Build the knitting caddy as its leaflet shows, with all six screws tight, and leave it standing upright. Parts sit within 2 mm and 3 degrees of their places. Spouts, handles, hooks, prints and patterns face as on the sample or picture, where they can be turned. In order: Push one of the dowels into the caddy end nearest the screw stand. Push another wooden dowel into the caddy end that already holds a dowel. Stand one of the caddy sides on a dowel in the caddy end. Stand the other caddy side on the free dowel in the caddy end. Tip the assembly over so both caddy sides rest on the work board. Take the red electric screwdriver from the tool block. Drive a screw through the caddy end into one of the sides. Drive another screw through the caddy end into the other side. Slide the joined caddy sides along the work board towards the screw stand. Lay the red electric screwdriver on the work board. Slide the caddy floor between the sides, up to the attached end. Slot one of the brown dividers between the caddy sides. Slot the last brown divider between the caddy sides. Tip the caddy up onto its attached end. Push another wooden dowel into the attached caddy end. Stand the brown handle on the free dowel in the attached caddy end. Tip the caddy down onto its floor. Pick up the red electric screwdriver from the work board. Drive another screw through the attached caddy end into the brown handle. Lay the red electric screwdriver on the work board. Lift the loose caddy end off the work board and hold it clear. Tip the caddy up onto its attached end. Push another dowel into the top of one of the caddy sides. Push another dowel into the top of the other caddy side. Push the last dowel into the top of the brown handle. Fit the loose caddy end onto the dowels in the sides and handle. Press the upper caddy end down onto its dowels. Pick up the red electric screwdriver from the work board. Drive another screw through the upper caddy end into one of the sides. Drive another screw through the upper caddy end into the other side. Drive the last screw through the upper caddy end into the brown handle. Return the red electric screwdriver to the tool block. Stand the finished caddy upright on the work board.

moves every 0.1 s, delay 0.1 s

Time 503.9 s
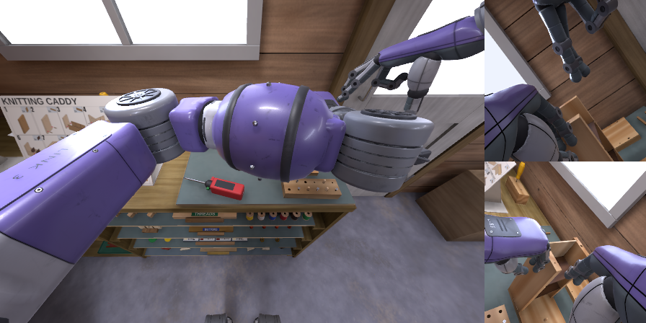C549 R563545321500600500443500582096t515487623i524606624m506606625r490540566e619542261 L537560328499587550501550413006t515464624i523443625m506442626r490460566e466539303 E500549

hold
hold
hold
Lt500505501i501493502m501498500r500500501
Lt499520503i501477504m501485503r500502513
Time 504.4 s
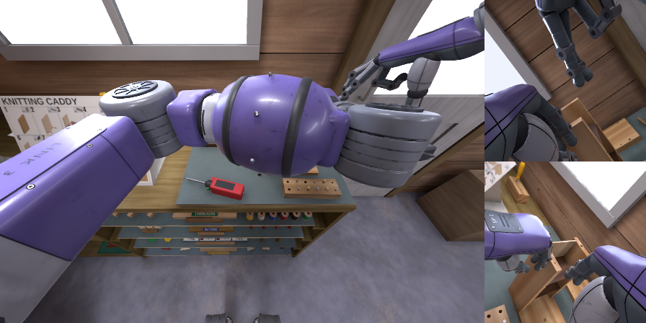C549 R563545322500600500443500582096t515487623i524606624m506606625r490540566e619542261 L537560328499587550501550413006t515464624i523443625m506442626r490460566e466539303 E500549

Lt500536502i500463502m500470503r498489539
Lt500541498i499461497m498459500r497453553
Lt501531495i497473495r497435541
Lt500517496i497487496m498481497r499451517
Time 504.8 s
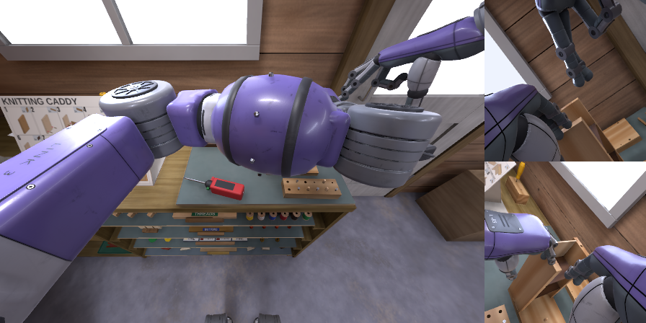C549 R563545322500600500443500582096t515487623i524606624m506606625r490540566e619542261 L537560328499587550501550413081t515501626i524403627m506407628r487437616e466539303 E500549

Lm499491498r501474501
Lr501489498
hold
L499499501t500497501i500501500m500502500r500500499
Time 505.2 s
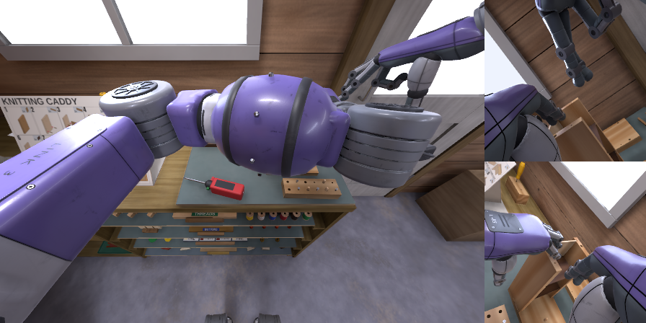C549 R563545322500600500443500582096t515487623i524606624m506606625r490540566e619542261 L537560328499587550501550413096t515513623i521398625m504394626r488395622e466539303 E500549

L495497506499500500500t500492502i500507500m500508500r500508500e493492502
L489495512497500500500t500489502i500509500m500512500r500512500e486484503
L480491521494500500500t500489501i500507499m500511500r500511500e475485504
L472486529492500500500t500489500i500508499m500511500r500511500e466490503
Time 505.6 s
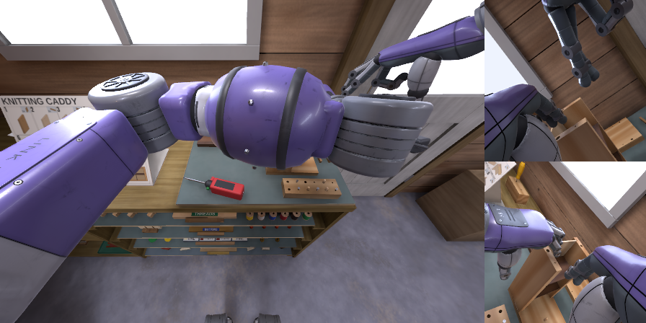C549 R562545322500600500443500582096t515487623i524606624m506606625r490540566e619542261 L534559332499588547501547412084t515504625i521407626m504403626r488404622e460534304 E500549

L467484535491500500500t500491500i500504500m500505500r500504500e461492502
L465483537491501500500t500498500i500505500m500505500r500504500
L465486537490501500500t500498500i500502500m500503500
L466488537491500500500m500501500
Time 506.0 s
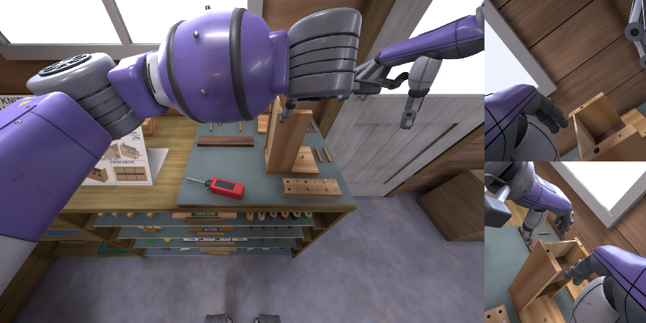C549 R562545321500600500443500582096t515487623i524606624m506606625r490540566e619542261 L520552346500594535500535406068t515495625i521413626m504411626r488411622e444531304 E500549

L469501533492500500500t500487499i500507500m500503499
L472514531492500500500t500499500i501500500m500501500
L476529526493500500500t500495500i500504500m500503500
L478539524495500500500t500505500i500497500m499500500
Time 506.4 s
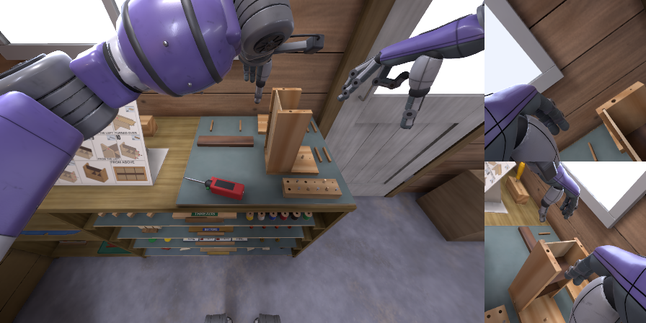C549 R563545321500600500443500582096t515487623i524606624m506606625r490540566e619542261 L507554359500597522500522403059t515489625i521416625m504414625r488412622e436534303 E500549

L479543522495500500500i500498500
L479544522495500500500m500499500
L480545522495500500500
L479545522495500500500
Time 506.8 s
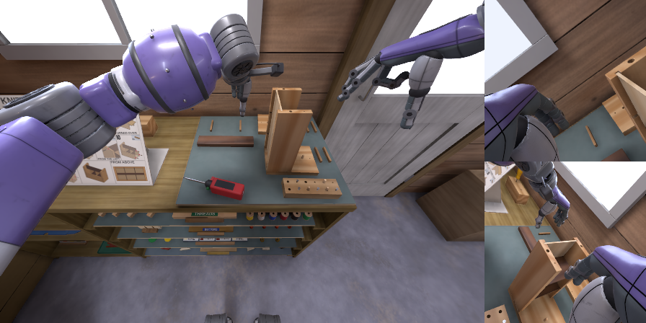C549 R563545321500600500443500582096t515487623i524606624m506606625r490540566e619542261 L498573369500599514500514401063t515492625i521414625m504414625r488412622e432544301 E500549

L479545522494500500500
L480543522495501499500e501513497
L481543521495501500500e504512498
L481544520495500500500e508513499
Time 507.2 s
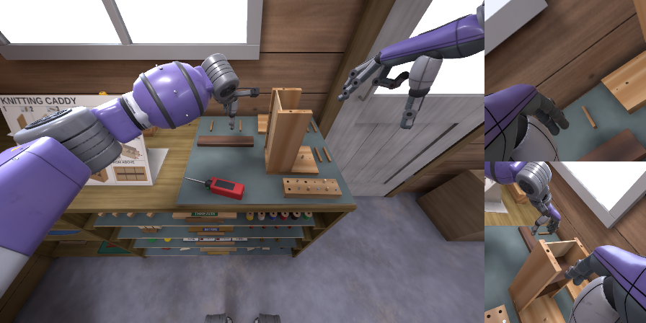C549 R563545322500600500443500582096t515487623i524606624m506606625r490540566e619542261 L489592378500600506499506400064t515492625i521414625m504414625r488412622e433551300 E500549

L486544516496500500500e511515499
L489540512498500500500e512514498
L495531506e509512498
L497522503
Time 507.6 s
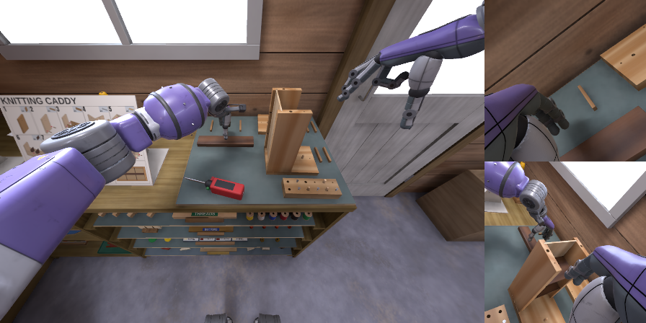C549 R563545322500600500443500582096t515487623i524606624m506606625r490540566e619542261 L483610384500600500499500400064t515492625i521414625m504414625r488412622e438556299 E500549

L500511500
L500502500
hold
hold
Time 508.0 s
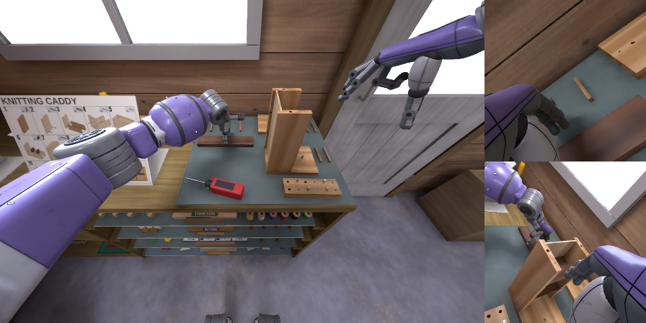C549 R563545321500600500443500582096t515487623i524606624m506606625r490540566e619542261 L483614384500600500499500400064t515492625i521414625m504414625r488412622e438558299 E500549

L500503500
L500508500
L500513500
L500515500
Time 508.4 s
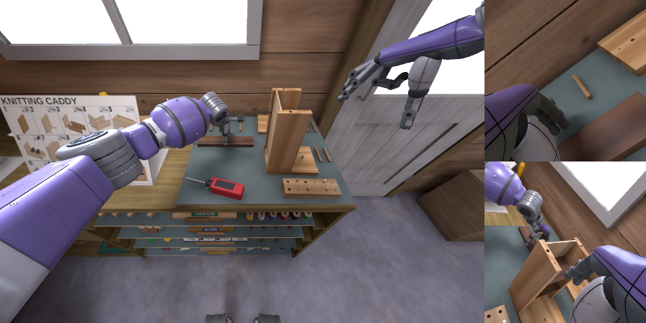C549 R563545321500600500443500582096t515487623i524606624m506606625r490540566e619542261 L483617384500600500499500400064t515492625i521414625m504414625r488412622e439559299 E500549

L500514500
L501510500
hold
L500502499
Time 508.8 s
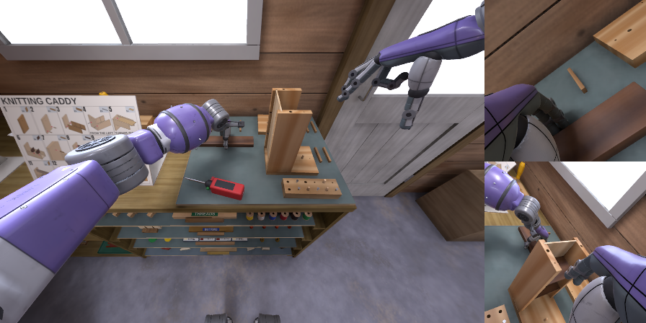C549 R563545321500600500443500582096t515487623i524606624m506606625r490540566e619542261 L483622384500600500499500400064t515492625i521414625m504414625r488412622e441561298 E500549

hold
hold
Lt500498500i500502500m500503500r500502500
Lt500496500i500505500m500505500r500505500
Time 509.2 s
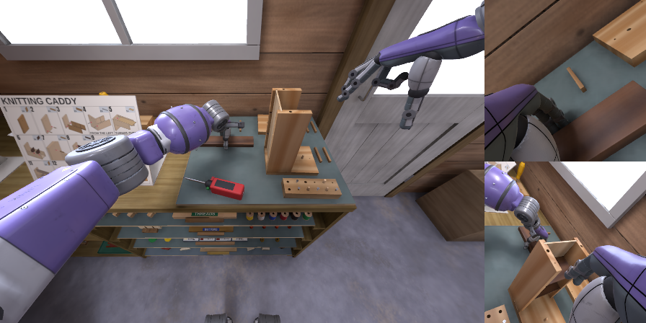C549 R563545321500600500443500582096t515487623i524606624m506606625r490540566e619542261 L483622384500600500499500400063t515492625i521414625m504414625r488413622e440561298 E500549

hold
Lt500496500i500505500m500505500r500505500
Lt500496500i500505500m500505500r499505500
Li500505500m500505500r499505500
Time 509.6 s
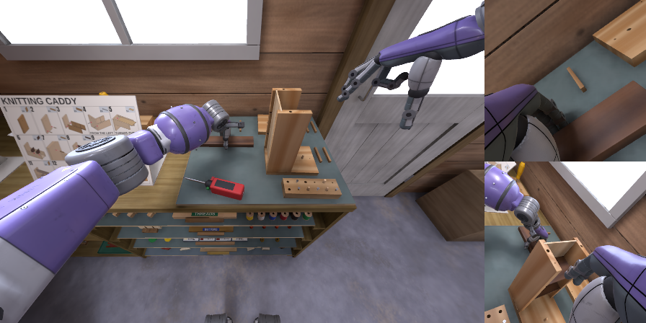C549 R563545321500600500443500582096t515487623i524606624m506606625r490540566e619542261 L483622384500600500499500400054t515489625i521420626m504420625r488419622e440561298 E500549

Lt500496500i500505500m500505500r500505500
Lt500494500m500502500r500506500
Lt501479497i500510499m500505499
Lt502464491i499518496m500508497r500505499
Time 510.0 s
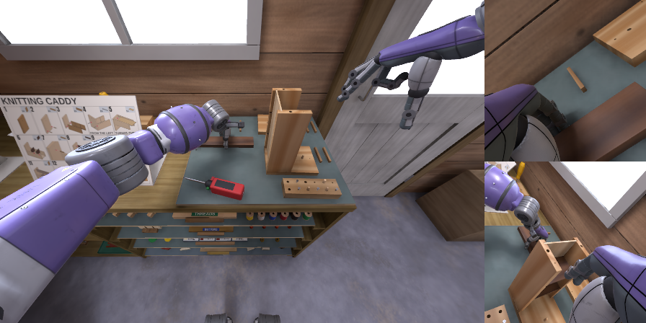C549 R563545321500600500443500582096t515487623i524606624m506606625r490540566e619542261 L483622384500600500499500400050t515488625i521423626m504423626r487423622e440561298 E500549

Lt503460489i499520495m500510497r501506499
Lt503460488i499523494m500513497
Li500524494
Lt502461488
